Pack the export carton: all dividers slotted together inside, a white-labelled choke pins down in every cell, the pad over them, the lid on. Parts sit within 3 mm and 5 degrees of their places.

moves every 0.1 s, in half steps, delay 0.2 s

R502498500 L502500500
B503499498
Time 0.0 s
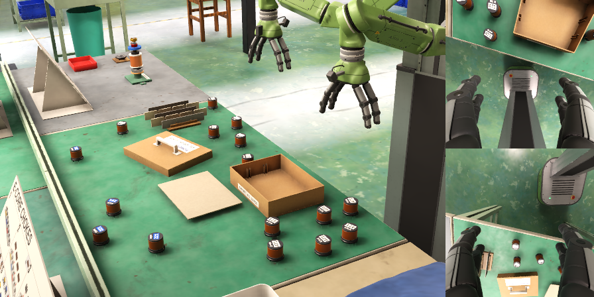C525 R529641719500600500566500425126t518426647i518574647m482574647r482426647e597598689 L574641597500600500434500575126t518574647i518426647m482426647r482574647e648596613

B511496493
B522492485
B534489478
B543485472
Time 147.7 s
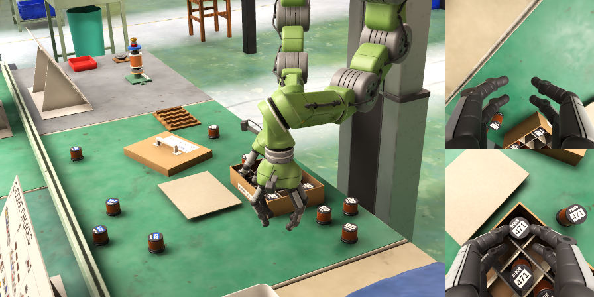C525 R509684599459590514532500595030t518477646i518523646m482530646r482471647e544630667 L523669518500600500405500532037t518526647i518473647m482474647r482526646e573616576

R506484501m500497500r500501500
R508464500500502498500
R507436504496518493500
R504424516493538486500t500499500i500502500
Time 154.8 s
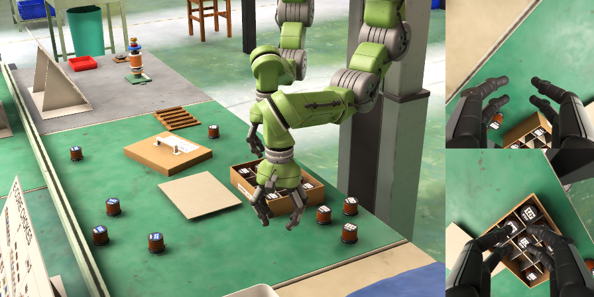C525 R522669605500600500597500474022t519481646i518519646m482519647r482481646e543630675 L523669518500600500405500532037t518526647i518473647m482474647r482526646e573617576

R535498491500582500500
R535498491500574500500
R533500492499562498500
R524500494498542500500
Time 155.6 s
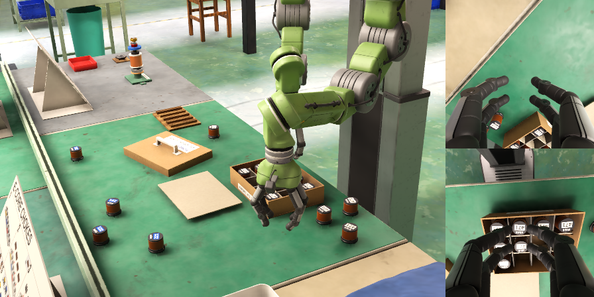C525 R534669601499600500540500409023t518481646i518520647m482520647r482480646e544633673 L523669518500600500405500532037t518526647i518473647m482474647r482526646e573617576

R501522502t500496500i500503500m500503500r500497500
R501546502
R502550500i500503500
R502540500
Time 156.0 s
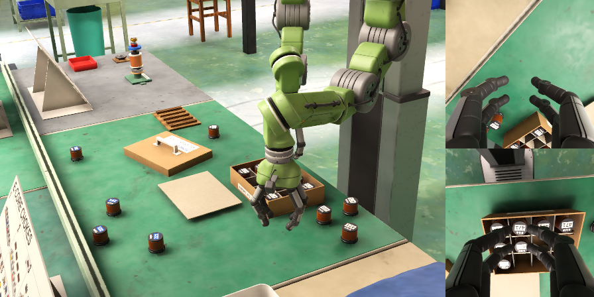C525 R534671601500600500540500409024t518480646i518520647m482520647r482480646e544634673 L523669518500600500405500532037t518526647i518473647m482474647r482526646e573617576

R501530502
R500522502
hold
R501502502
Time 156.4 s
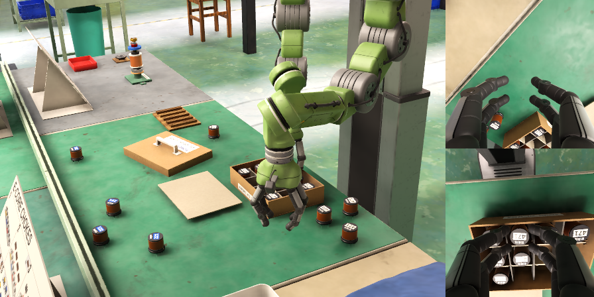C525 R534680601500600500541500409030t518477646i518523647m482523647r482477646e544636675 L523669518500600500405500532037t518526647i518473647m482474647r482526646e573617576

hold
hold
R499502504t500502500i500497500m500498500r500502500
Rt500507500i500492500m500493500r500508500
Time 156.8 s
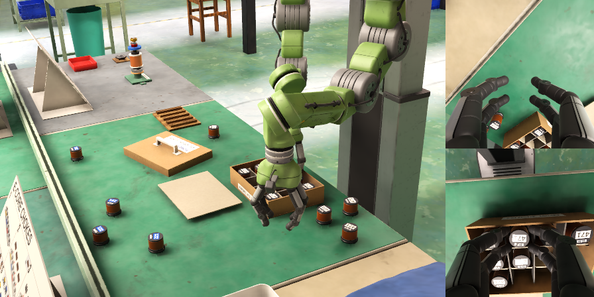C525 R534681600500600500540500409030t518477646i518523647m482522646r482477646e544636675 L523669518500600500405500532037t518526647i518473647m482474647r482526646e573617576

Rt500511500i500489500m500489500r500511500
Rt500501500i500498499m500499500r500502500
Rt500504498i500492497m500493498r500507497
R501500502500496498500t500508496i500485493m500488495r500513494
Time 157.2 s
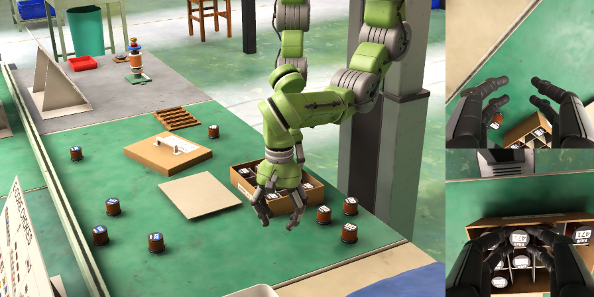C525 R534681600500600500541500409019t518482646i518517647m482517646r482483647e544636675 L523669518500600500405500532037t518526647i518473647m482474647r482526646e573617576

R501498502500492498500t500512495i500481492m500483493r500518492
R501498502500488500500
R501500502500490500500i500484493m500486494
R501500502500494500500
